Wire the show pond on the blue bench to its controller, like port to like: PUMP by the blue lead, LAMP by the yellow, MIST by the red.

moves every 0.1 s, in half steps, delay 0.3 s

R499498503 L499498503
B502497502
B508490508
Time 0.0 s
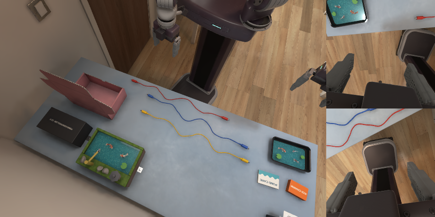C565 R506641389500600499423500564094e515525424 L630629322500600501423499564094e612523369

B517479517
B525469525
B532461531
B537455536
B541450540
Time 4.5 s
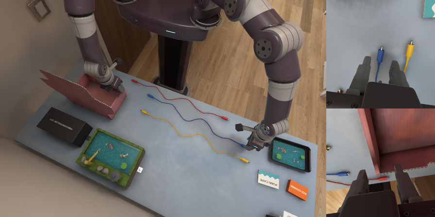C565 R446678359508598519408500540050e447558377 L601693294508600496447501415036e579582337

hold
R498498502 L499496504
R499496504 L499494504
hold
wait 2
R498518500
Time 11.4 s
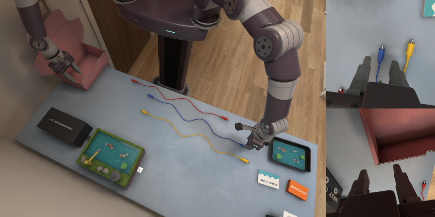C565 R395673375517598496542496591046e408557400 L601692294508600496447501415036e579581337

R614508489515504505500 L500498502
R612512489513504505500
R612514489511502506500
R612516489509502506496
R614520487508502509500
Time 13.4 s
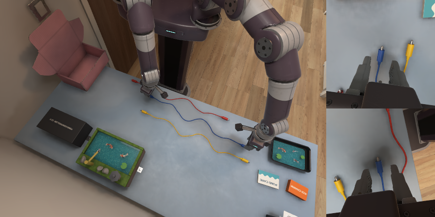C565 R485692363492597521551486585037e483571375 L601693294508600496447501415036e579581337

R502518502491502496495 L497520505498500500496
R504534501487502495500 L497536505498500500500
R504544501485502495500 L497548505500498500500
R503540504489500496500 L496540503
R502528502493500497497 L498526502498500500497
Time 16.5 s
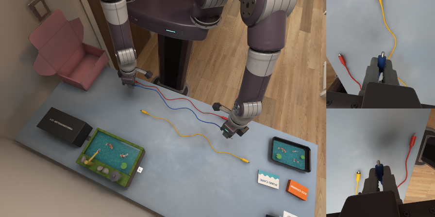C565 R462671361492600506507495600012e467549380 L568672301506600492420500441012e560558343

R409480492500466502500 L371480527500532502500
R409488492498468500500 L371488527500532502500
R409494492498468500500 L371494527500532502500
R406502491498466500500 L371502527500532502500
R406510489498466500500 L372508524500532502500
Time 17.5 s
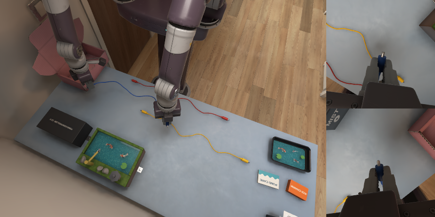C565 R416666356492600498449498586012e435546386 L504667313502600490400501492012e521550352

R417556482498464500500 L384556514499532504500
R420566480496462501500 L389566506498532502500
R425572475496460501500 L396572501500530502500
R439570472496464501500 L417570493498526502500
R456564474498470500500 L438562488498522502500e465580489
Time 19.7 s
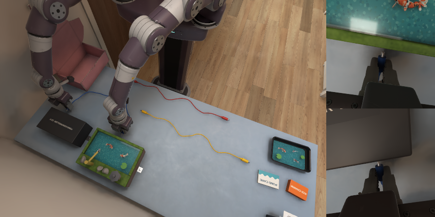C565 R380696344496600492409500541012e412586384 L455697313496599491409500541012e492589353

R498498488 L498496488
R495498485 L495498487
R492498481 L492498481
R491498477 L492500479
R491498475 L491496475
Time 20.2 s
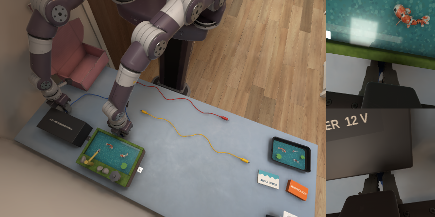C565 R379696340496600492408500540012e412589384 L456697309496600492409500541012e493592351

R491498475 L491496475
R491498477
hold
hold
R499498494 L499496496
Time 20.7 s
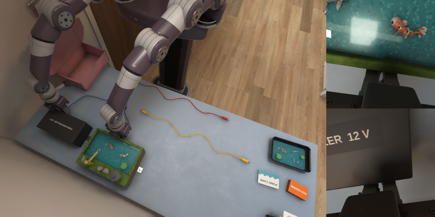C565 R378696338497600493409500540012e412595384 L454697306497600494409500541012e494599350

R505498503 L503498505
R506498507 L506498507
hold
hold
R505498505500500500518 L505498505502500500517
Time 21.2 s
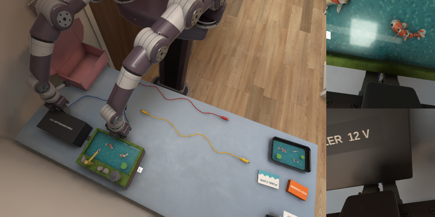C565 R378696338496600492409500540012e412593384 L454697306496600492409500541012e494597350

hold
hold
hold
R502494500 L502494502
R505476503 L505476505
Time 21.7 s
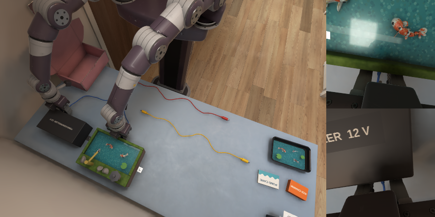C565 R378696338496600491409500540030e412591384 L455698306496600493409500541029e494596350

R508456511500502500500 L510456510500498500500
R520448516500510500500 L531446514498490500500
R537454521502522500500 L560452514498480500500
R559462517502530500500 L590460502500472500500
R576470513500536500500 L614470491500466500503
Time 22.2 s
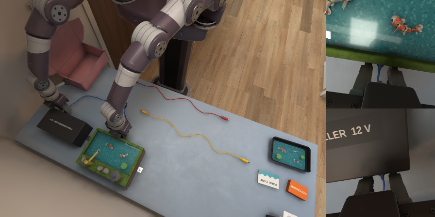C565 R378692339496600491409500541030e412586384 L455693307496600492408499540029e494590350

R585476507500540500500 L627480482500464500500
R589482504502540500503 L626486478498464498500
R590488502502540498500 L626490476498464498500
R588492500500538498500 L626492476498464498500
R589494498500538500500 L627494474500462498500
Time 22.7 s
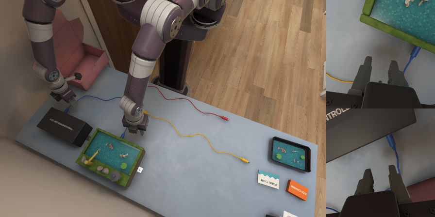C565 R393683343494599492423500564030e420570382 L478684307497599490401499517032e504571347

R589496498500538500500 L627496472500462498500
R589498496502540500500 L627500472498464498500
R587500496500540498500 L625500472498464498503
R587500496500538498500 L623500473497464496500
R587502496500540500503 L625502470497462496500
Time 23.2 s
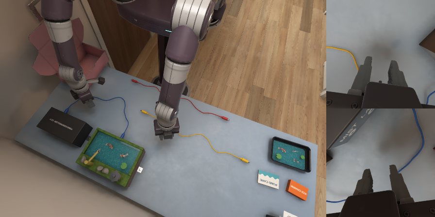C565 R416681342492600495449500586033e434564377 L509682300501599489401499485032e522565341

R587504496500540500500 L627504470497464496500
R587506494500540498500 L627504470498464498500
R585506495500538498500 L623504473498464498500
R585508495500538500500 L623504471497464496500
R585510497500538500500 L623508471497464496500
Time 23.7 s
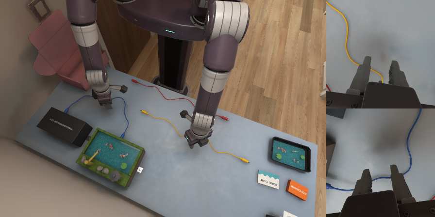C565 R439682340490600498483500599036e450563374 L541683292506599488411500454035e541567336

R585512495500540498500 L623510471497464496500
R585516495498540498500 L623514473497462496500
R580520494498538498500 L619516473497464496500
R569522496500532498500 L603520477497468496500
R553524497500528498500 L584522481497474496500
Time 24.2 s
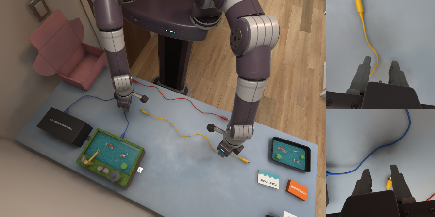C565 R462685338491600502518500598036e465567372 L572686284510599489430499429035e559574334

R533524499500520498500 L555522489499482496500
R516520501500514498500 L532520496499488496500
R504512501 L512512498498492498500
R500502502498502500500 L504504501
R498498502
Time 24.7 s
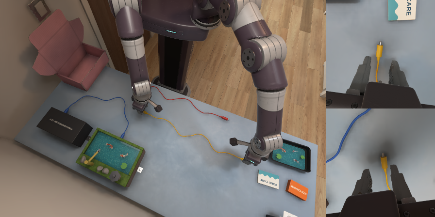C565 R478691337492600504544500590036e476575371 L596691278514599492450500414035e571589334

hold
hold
hold
R496498503 L496496503
R495498505 L495496503
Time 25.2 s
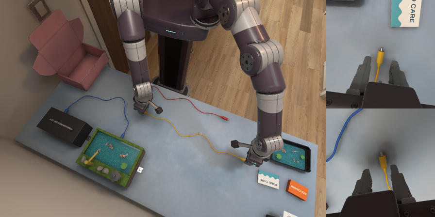C565 R479693337492600504547500588036e476576371 L598693278515599491453500412035e572592334

hold
hold
hold
R501520506500500500495 L499518504500500500496
R502540510500498500491 L499540504500498500492
R502546512 L497548505
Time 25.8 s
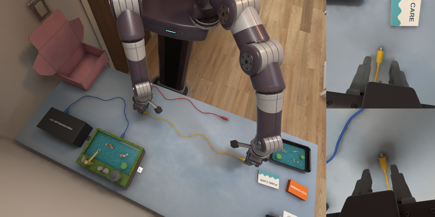C565 R478692337492600504547500588036e476576371 L597693278515598491453500412035e572591334

R501536506 L498536502500498498500
R501526506 L499524504
R499516504 L498514502
R499508504 L498506502
hold
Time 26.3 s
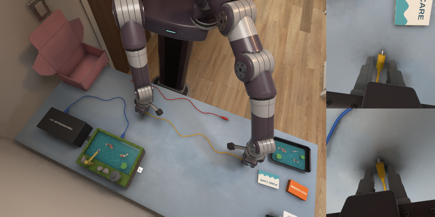C565 R479702338492600504546500589027e477583370 L597703278516598492454500411027e572601334

hold
R500498502500500498473 L499498504500500500473
hold
hold
hold
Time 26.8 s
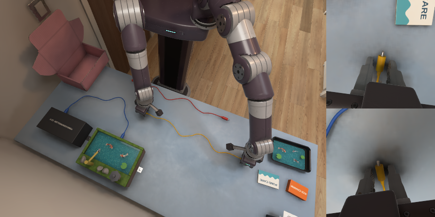C565 R479703338492600504546500589027e477586370 L597704278516598492454500411027e571604334

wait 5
L499496504
hold
hold
hold
R498480502500496500500 L497478505500502500500
R495462503502492500500 L491458506502506500500
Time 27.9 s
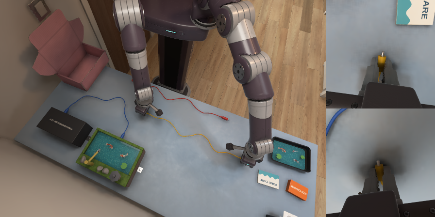C565 R479703338493600504546500589013e476586370 L597704278516598492454500411012e571603334

R478448504504480497500 L468444513504516499500
R459448508505470497500 L439446523506526499500
R441454512507464496500 L411454533508532498500
R429464513507460496500 L393464536510536498500
R425476513507460496500 L386474540510538500500
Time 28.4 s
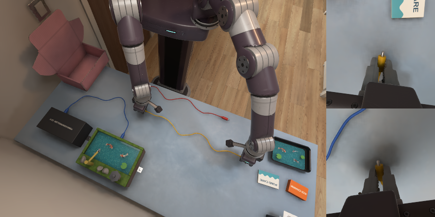C565 R475695339493600505534498594013e473577371 L591695280516598492445502417012e568590333

R425482511505462497500 L384480540508538500500
R425486513505462495500 L382486541509538502500
R425488511503462495500 L381490539509540502500
R423492512501462496500 L381492539507540503500
R422494510501460496500 L379492537505538503500
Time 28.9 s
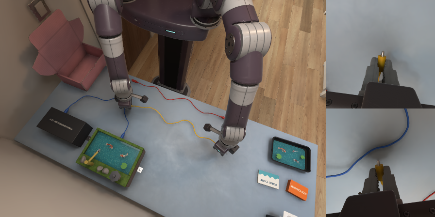C565 R458689341495600508503492600013e463571371 L566689288515599494423508437012e555577333

R422496510500460498500 L379496537505538505500
R422496508498462498500 L379498537503538505500
R422498508497462496500 L379500535501540506500
R421500504495462497500 L379500535501540506500
R423502504496460499500 L378502531500538508500
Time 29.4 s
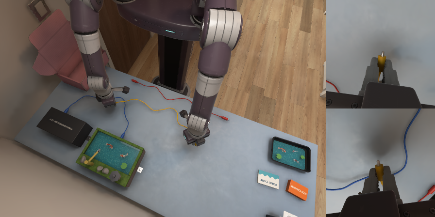C565 R438687344496600507468492594013e448569373 L536688297511599494406509467012e537571336

R421504502494460501500 L375504530498538509500
R422506500494460501500 L377506527497538507500
R420508496492460500500 L377508525495540507500
R419512492492458500500 L376514521495540507500
R422516487490458502500 L378518515493538507500
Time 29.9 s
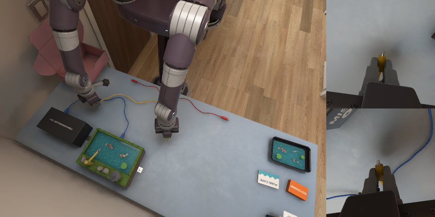C565 R417688344496600502437496578013e434571376 L505689305504599491400504501012e519570341

R432522479491462504500 L396520503495534505500
R446524476493468504500 L421522492495528505500
R467520476495474503500 L448522486495520505500
R483514479495482503500 L472516485497512505500
R496508489 L490508492498508502500
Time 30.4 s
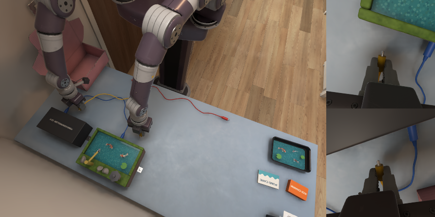C565 R397693341497600494414500551013e422578380 L476693308497599487406501533012e503577347

hold
hold
hold
R502496500
hold
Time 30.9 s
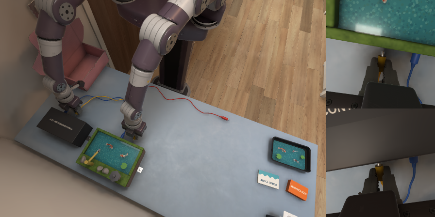C565 R393696337496599491409500541013e419585380 L470696305493599485409500541012e500584348

L502500500
L504500497
L504500499
hold
L502498502
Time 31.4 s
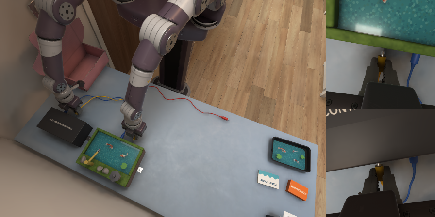C565 R393696337496599491409500541013e420584380 L470697305493599485409500541012e500584348

hold
R500498498 L500498498
R498498490500498500500 L496498491
R495498485 L495498485
R494498483 L494498481
R492498481 L494498483
R492500479 L492498481
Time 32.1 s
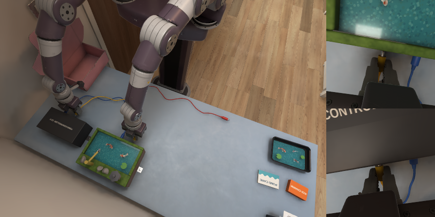C565 R393696336496599491409500541013e420585380 L470697304494599485409500541012e500585347

R489498478 L491496477
R489498476 L491496475
R489498476 L491496475
R490498480495500503500 L491496477
hold
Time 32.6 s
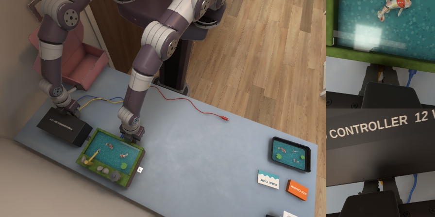C565 R392696333497600492409501540013e420592379 L468697301494599487409500541012e500590346

hold
R497498496 L499498494
R501500506 L503498504
R504500507 L503498505
L505498505
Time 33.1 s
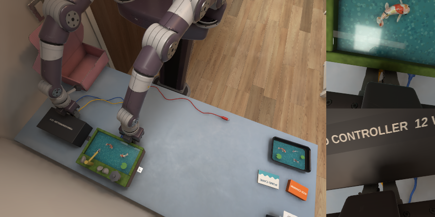C565 R391696332497600492409501540013e420592379 L468697300494599487409500541012e501591346

hold
R503498505
hold
hold
R503498505502500500518 L505498505500500500517
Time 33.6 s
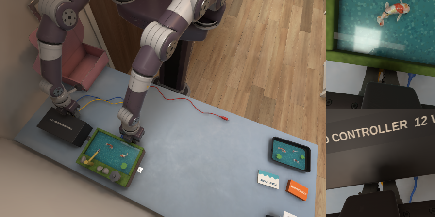C565 R391696332496599490408500540013e420589379 L468697300493599485409500541012e500588346

hold
hold
R500498502
R501488504 L501486504
R504466507 L504466507
R512450518498508500500 L518452517498492500500
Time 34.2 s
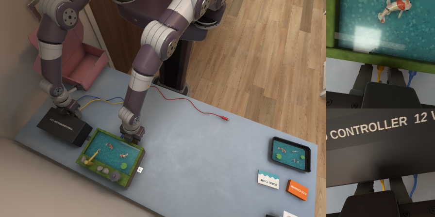C565 R392696333496599490408500540031e420589379 L468697300493599485409500541029e501588346

R523450530498520502500 L539448529498480500500
R537456543500532502500 L566454535498470500503
R554462552500540502500 L594464538500462500500
R565470558500544502503 L612474536500456500500
R571478559503546504500 L619482535498454500500
